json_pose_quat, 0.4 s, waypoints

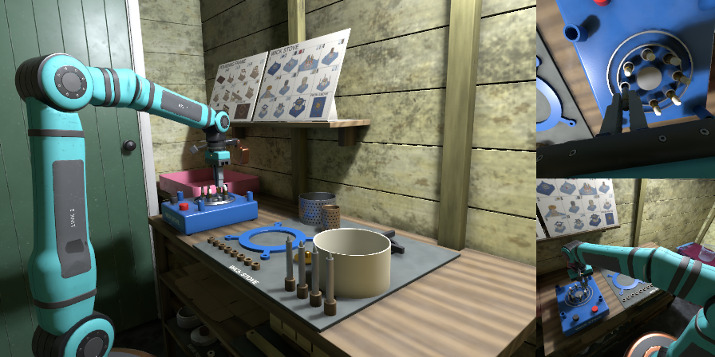R 591 243 147, 0 0 -100, 0 100 0, 11. Camera 25 -885 391, 56 81 -18, 82 -58 -4
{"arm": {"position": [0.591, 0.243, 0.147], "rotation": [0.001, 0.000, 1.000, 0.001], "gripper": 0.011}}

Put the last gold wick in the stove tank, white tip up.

{"arm": {"position": [0.591, 0.243, 0.143], "gripper": 0.008}}
